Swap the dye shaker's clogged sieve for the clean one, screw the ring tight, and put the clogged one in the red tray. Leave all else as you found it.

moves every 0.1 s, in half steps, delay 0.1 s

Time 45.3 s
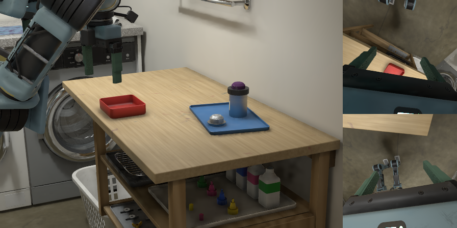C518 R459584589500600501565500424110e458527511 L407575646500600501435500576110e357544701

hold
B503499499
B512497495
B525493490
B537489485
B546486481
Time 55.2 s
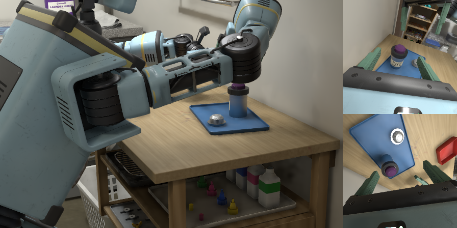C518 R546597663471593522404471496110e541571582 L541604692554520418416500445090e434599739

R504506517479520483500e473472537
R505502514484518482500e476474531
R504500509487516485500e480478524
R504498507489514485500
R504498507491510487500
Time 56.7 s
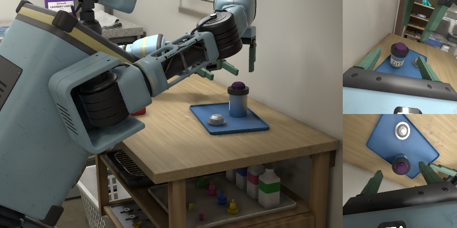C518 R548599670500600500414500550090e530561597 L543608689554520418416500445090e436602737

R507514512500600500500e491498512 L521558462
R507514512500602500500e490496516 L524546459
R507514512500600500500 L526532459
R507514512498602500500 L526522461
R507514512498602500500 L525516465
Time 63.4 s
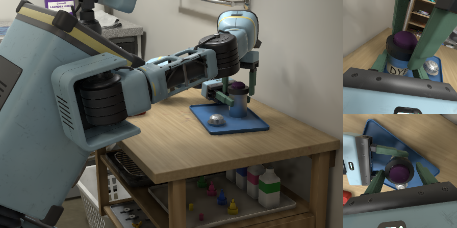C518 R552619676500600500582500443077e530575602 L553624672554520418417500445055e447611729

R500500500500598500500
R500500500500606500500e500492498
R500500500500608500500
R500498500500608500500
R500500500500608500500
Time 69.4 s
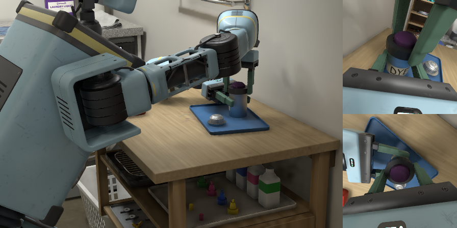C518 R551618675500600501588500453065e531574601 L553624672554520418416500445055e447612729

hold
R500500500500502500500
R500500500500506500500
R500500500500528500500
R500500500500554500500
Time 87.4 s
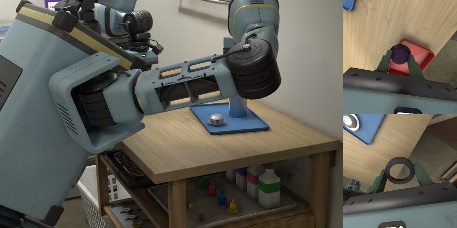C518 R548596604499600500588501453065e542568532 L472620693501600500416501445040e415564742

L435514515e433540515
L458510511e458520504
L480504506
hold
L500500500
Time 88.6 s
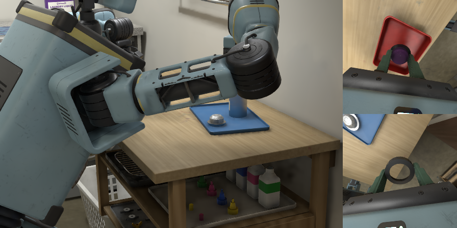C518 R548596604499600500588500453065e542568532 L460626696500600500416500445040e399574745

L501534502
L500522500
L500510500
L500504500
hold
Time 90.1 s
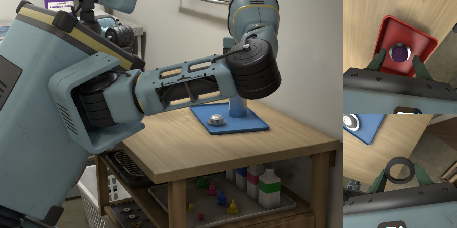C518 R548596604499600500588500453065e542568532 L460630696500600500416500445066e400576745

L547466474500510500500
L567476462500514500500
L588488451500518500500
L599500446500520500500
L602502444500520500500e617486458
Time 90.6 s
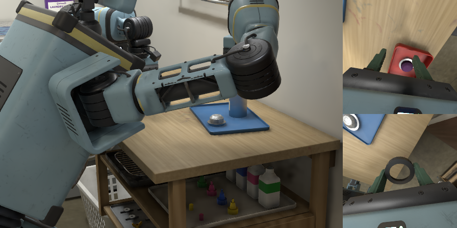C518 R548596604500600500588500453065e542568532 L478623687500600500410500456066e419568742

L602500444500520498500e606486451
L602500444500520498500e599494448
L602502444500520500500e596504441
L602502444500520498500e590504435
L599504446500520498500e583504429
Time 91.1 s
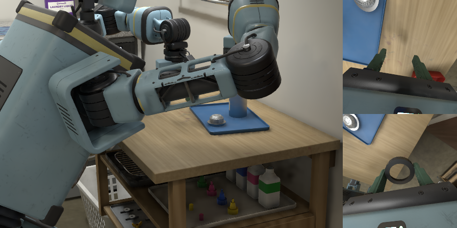C518 R548596604499600500588500453065e542568532 L506623670499600500403499474066e449566728

L597502447499520498500
L589504453499518498500
L575504462500516498500
L558504471500512498500
L540504481500508498500
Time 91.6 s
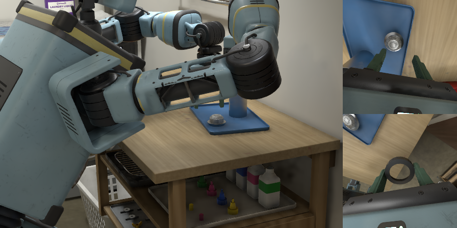C518 R548596604499600500588500453065e542568532 L529624657500600500400500491066e468569708

L523504491
L509502498
hold
hold
hold
L500506500
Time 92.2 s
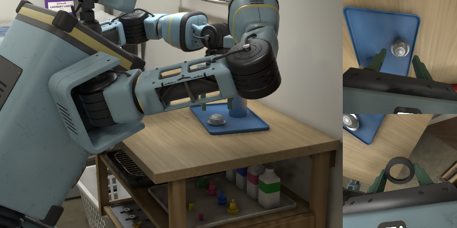C518 R548596604499600500588500453065e542568532 L533625655500600500400500493066e472570703

L500516500
L500530498
L500538498
L499534498
L500522498
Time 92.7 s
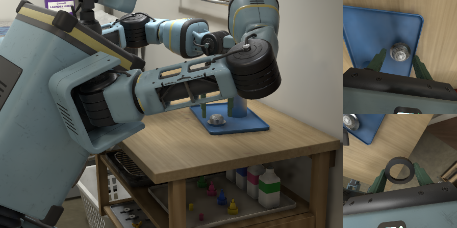C518 R548596604499600500588500453065e542568532 L533632655500600500400500493066e473573703

L500510500
hold
L500500500
hold
L500500500500502500472
hold
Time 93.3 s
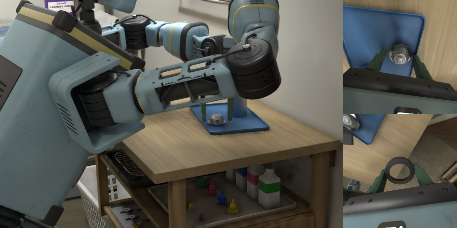C518 R548596604499600500588500453065e542568532 L533634655500600500400500493066e473575704

hold
hold
hold
L500496500
L500488500500500500497
L500472500
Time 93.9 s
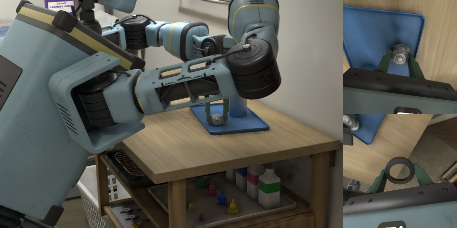C518 R548596604499600500588500453065e542568532 L533633655500600500400500494040e473575704

L500458500
L500440500
L502428500500498500500e496458489
L505424503500496500500
L508426508500494500500
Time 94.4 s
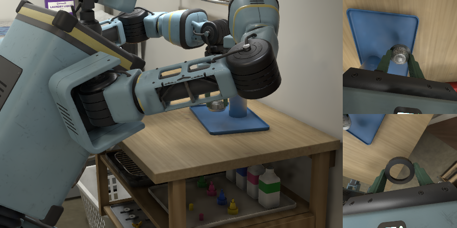C518 R548596604499600500588500453065e542567532 L533620655500600500400500494040e472568702

L520444521500484500500
L531460534500474500500
L542480549500466500500
L550492559500458500500
L552500560502458500500
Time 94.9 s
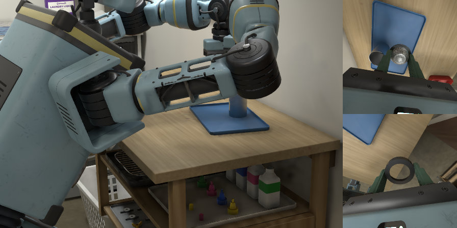C518 R548596604499600500588500453065e542567532 L540606662500600500403500475040e472562699

L547504552502462500500
L536508539500470500500
L523510526500480498500
L511510515502490499500
L505508505
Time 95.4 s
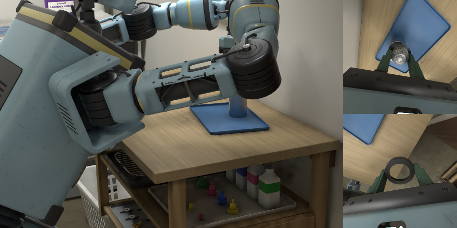C518 R548596604499600500588500453065e542567532 L550607674500600499415499447040e476565692

L502506500
L500504500
L500502500
hold
hold
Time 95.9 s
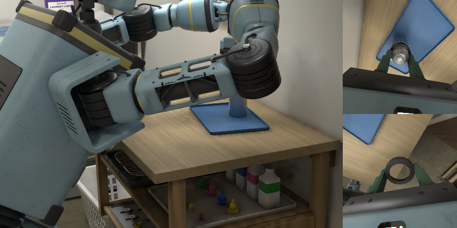C518 R548596604499600500588500453065e542567532 L551609675500600500416500445040e476566692

Le501492496
Le499484494
Le496478493
Le496476491
Le496480491
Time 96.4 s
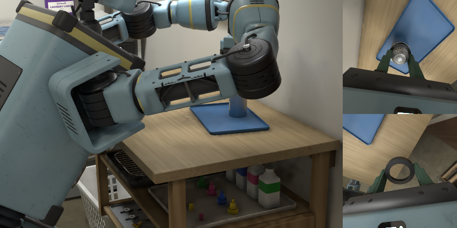C518 R548596604499600500588500453065e542568532 L551609675500600501416500445040e476563690

L500500500e496480491
Le496480489
hold
hold
hold
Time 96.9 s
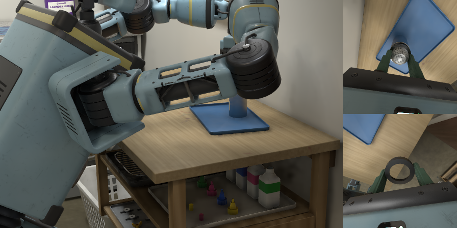C518 R548596604499600500588500453065e542568532 L551609675500600501416500445040e475558688

L500500502
L498504501
L498508500
L500510500
L500510500
L500510500
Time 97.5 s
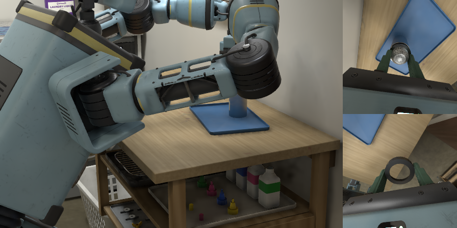C518 R548596604499600500588500453065e542568532 L551611675500600500416500445040e475558689

L500510500
L500510500
L500510500
L500510500
L500508500
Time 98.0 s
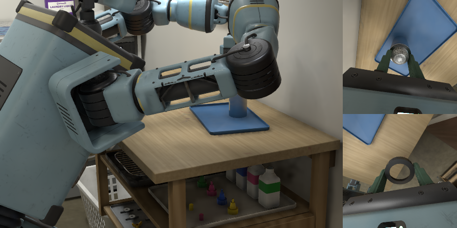C518 R548596604499600500588500453065e542568532 L551613675500600501416500445040e475559689

hold
hold
L500502500500500500534
hold
hold
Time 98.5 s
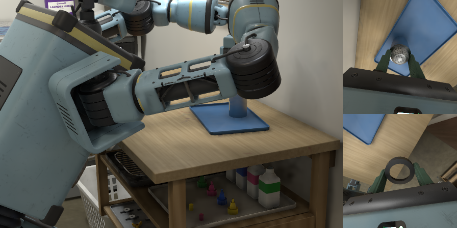C518 R548596604499600500588500453065e542568532 L551614675500600500416500445050e475560690

hold
hold
hold
L500500500498500500500
L500500500493500496500
R501500504 L500504498485500492500
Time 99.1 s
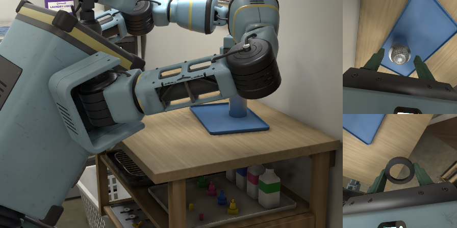C518 R548596604499600500588500453065e542568532 L551614675501600499416500445074e475560690

R501502515 L503504497479500487500
R500504533500502500500 L505506495470500480500e469500560
R501506556 L506508493461500474500
R504510579500502500500 L504510493458500471500
R505512598500504500500 L503512495456498471500
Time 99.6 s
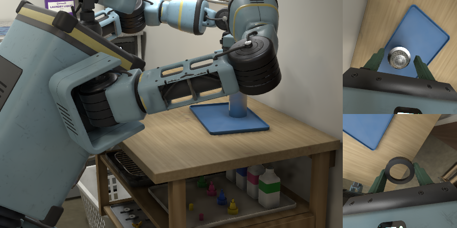C518 R549597614499600500588501452065e544567539 L552616673518595473416500445074e468561704

R505514610500504498500e502492601 L503514495454498470500
R504514614502504499500e495490606 L503514497454500470500
R504514614502504499500e487492604 L500514498456500471500
R504514614500504500500 L500514498456500471500
R506514612500504500500 L500514498456500471500
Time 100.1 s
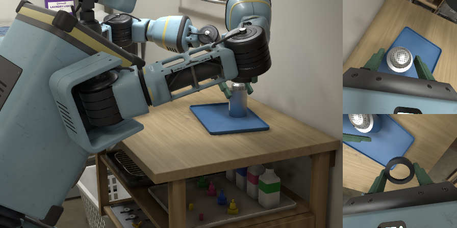C518 R550601644499600500586500449065e543565566 L553619672541567437416499445074e456576724

R506516611502504499500 L500514500458500471500
R504516602502504499500 L500514500459500472500
R504514587 L500514498465500475500
R505512567500502498500 L500514500474498481500
R504508544500502498500 L500512500482498490500
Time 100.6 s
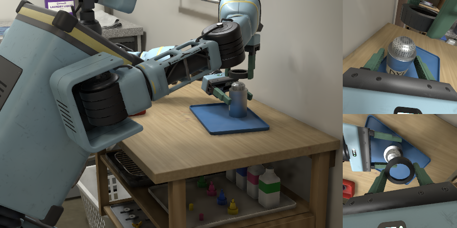C518 R551605671499600500584501446065e533567596 L553623672553528420416500445074e448603730

R503504523 L500508500489500493500
R502502509
L500502498498500500500
R500500500
L500500500
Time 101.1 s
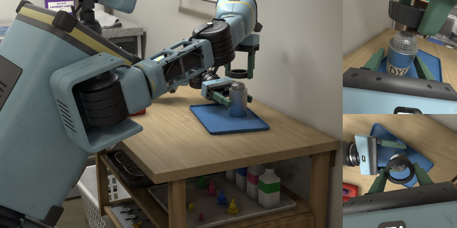C518 R552606675500600500584500445065e527568604 L553624672554519418417499445074e446610729

L500500500500500500460
R500504500 L500500500500500500460
R498512500 L500500500500500500460
R498520500 L500500500500500500460
R498522500 L500500500500500500490
R498522500 L500500500500500500490
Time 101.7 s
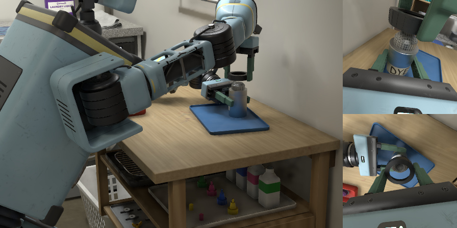C518 R551607676500600500584500445065e528569604 L553624672554519418417499445055e446611729

R500518502 L500500500500500500490
R500514502
R500508500
R500504498
R500502500
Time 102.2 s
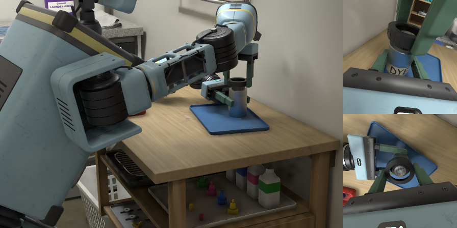C518 R551613676500600500584500445065e529571603 L553624672554519418417499445055e446611729

hold
hold
hold
R500502500
R500506500
R500510498
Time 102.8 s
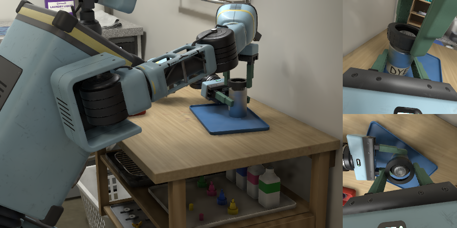C518 R551613676500600500584500445065e529571603 L553624672554519418417499445055e446611729

R499512498
R500512500
R500508500
R500506500
R500506500
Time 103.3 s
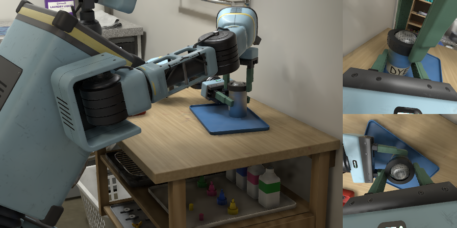C518 R551616675500600500584500445065e530573602 L553624672554519418417499445055e446611729

R500506500
R500506500
R500506500
R500504500
hold
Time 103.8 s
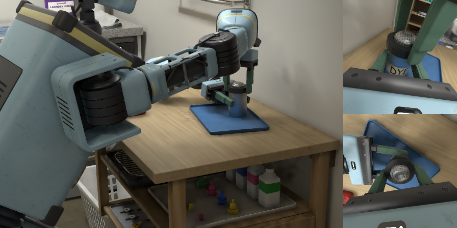C518 R551617676500600500584500445065e531574602 L553624672554519418417499445055e446611729

hold
R500502500500528500500
R500502500500558500500
R500502500500584502500
R500502500500600502500
R500502500500608500500
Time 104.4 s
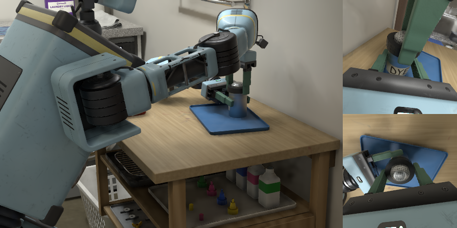C518 R551617676500600500557500418065e531574602 L553624672554519418417499445055e446611729

R500502500498608500500
R500502500498608501500
R500502500500608502500
R500504498500608502500e499492498 Le500500500
R500504498498610501500
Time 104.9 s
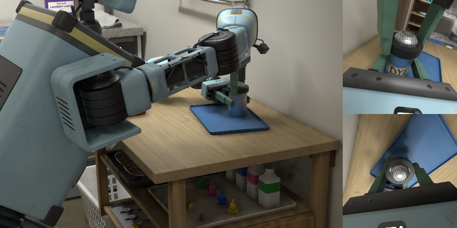C518 R551617676500600501451501413065e530573602 L553624672554519418417499445055e446611729

R500504498498610501500
R500504500498608501500
R500504498498608501500
R499504498498608501500
R499504498498608501500
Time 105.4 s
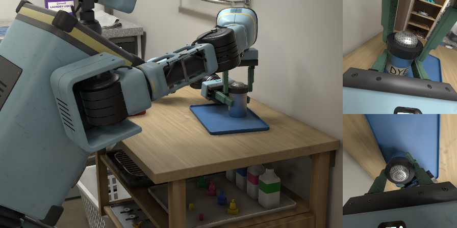C518 R551618676500600501400500497065e530571602 L553624672554519418417499445055e446611729

R499504498498610501500
R498504500500610502500
R498504500500608502500
R498504500499608504500
R498504500499608504500
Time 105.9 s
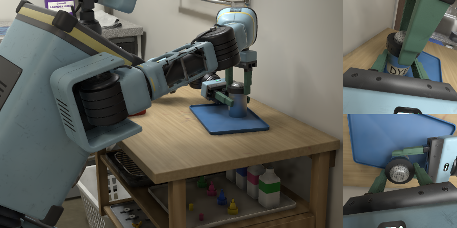C518 R551618676501600500446500584065e530570602 L553624672554519418417499445055e446611729

R498504500500608502500
R498504500500608502500e499492498
R498504500500608502500
R498504501500608502500
R498504501500608502500
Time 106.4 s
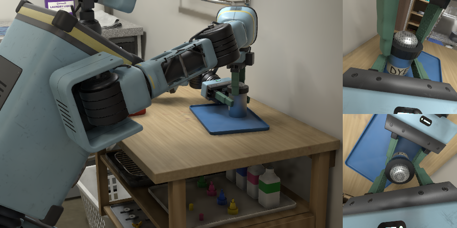C518 R551618676500600500544500590065e529569602 L553624672554519418417499445055e446611729

R498504501500608500500
R498504500500608500500
R498504500500602502500
R498504501500564502500
hold
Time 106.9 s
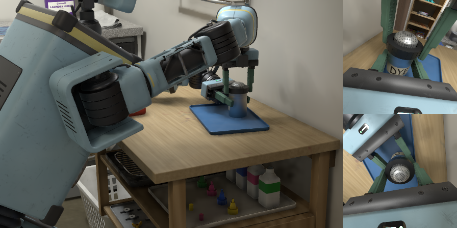C518 R551618676500600500599500515065e529567602 L553624672554519418417499445055e446611729

hold
hold
R500500500500500500500
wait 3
R500500500500500500512
hold
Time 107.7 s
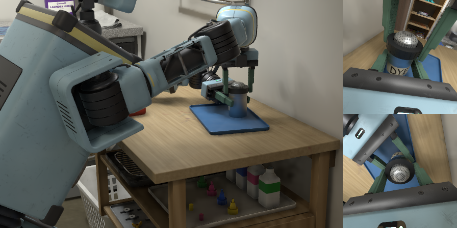C518 R551618676500600500599500511065e529567602 L553624672554519418417499445055e446611729

hold
hold
R500500500500490500500
R498502500500466500500
R498502501500440500500
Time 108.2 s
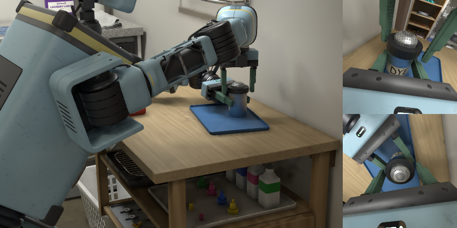C518 R551618676500600500598500517077e529567602 L553624672554519418417499445055e446611729

R500502500500416500500
R500500500500402500500
R500500500500398500500
R500500500500396500500
R500500500502396500500
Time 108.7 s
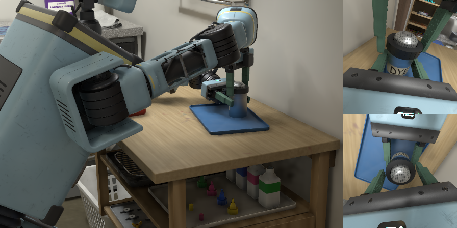C518 R551618676500600500552500585077e529569602 L553624672554519418417499445055e446611729

R500500500502398500500
R500500500500398500500
R500500500500398500500
R500500500502396500500
R500498500502396500500
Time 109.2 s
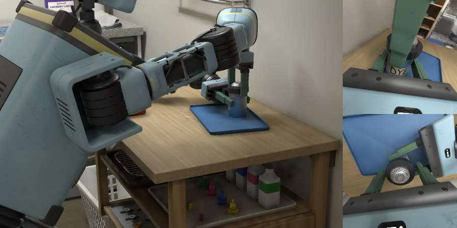C518 R551618676499600500458500591077e530571602 L553624672554519418417499445055e446611729

R500498500500398498500
R500500502500398500500
R500500500500396500500
R500500498502396500500
R500500498502398500500
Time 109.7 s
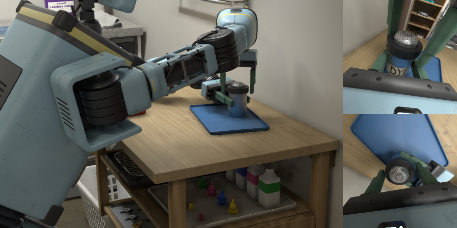C518 R551618676500600500401500516077e530572602 L553624672554519418417499445055e446611729

R500500500500398500500
R500500502500396500500
R500500502502396500500
R500500500502396500500
R500500498500398500500
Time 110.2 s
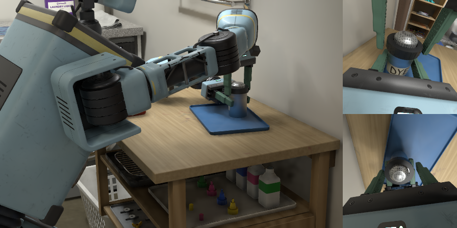C518 R551618676499600500432500427077e530573602 L553624672554519418417499445055e446611729

R500500500500398500500
R500500500500414500500
R500500500500452500500
hold
hold
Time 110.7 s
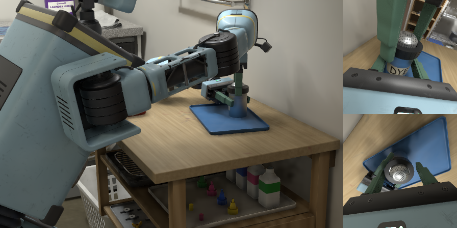C518 R551618676500600500495500400077e531574602 L553624672554519418417499445055e446611729

R500500500500502500460
R500500500500500500460
R500500500500500500460
R500500500500500500490
R500500500500502500490
R500500500500522500490
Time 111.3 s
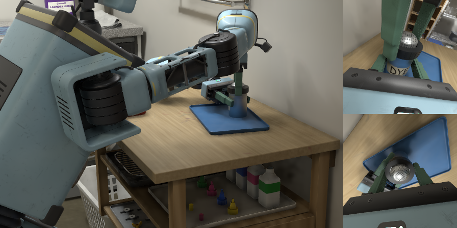C518 R551618676500600500495500400065e530574602 L553624672554519418417499445055e446611729

R500500502500548500500
R498500501500572500500e498490501 Le500500500
R498500501500592500500
R500500502500600500500
R500500500500602500500
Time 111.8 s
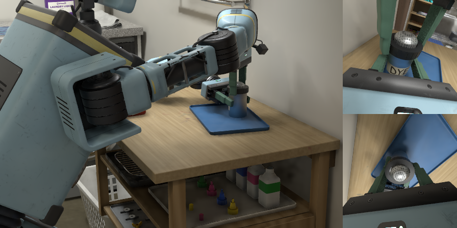C518 R551618676500600500446500416065e530573602 L553624672554519418417500445055e446611729

R500500500498604500500
R498500500498604501500
R498500500498604501500
R498500500500604502500
R498500500500602502500
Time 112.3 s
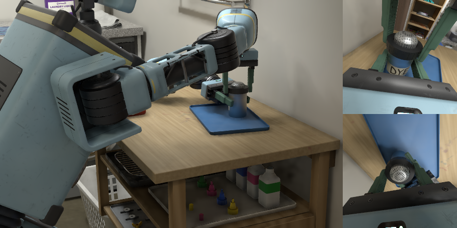C518 R551618676500600500400500498065e530572602 L553624672554519418417499445055e446611729

R498500500498602501500
R498500500498604501500
R498500500500604502500
R498500500500604502500
R498500500500602502500
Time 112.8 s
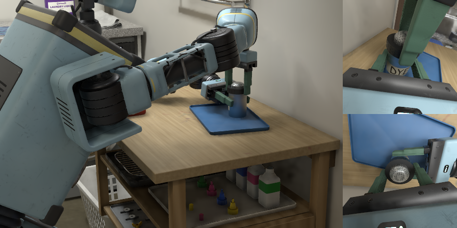C518 R551618676500600500443500582065e530571602 L553624672554519418416499445055e446611729

R498500500498602501500
R498500500498604501500e494488501
R498500500500604502500
R498500500500604502500
R498500500498604501500
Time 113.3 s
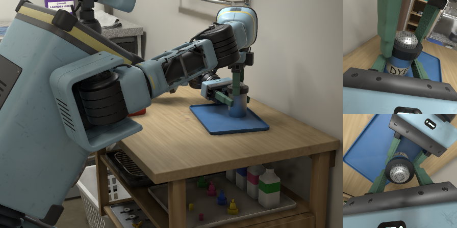C518 R551618676500600500536500593065e530569602 L553624672554519418417499445055e446610729

R498500500498602501500
R498500500500602502500
R498500500500600502500
R498500500500570502500
R498500500500528502500
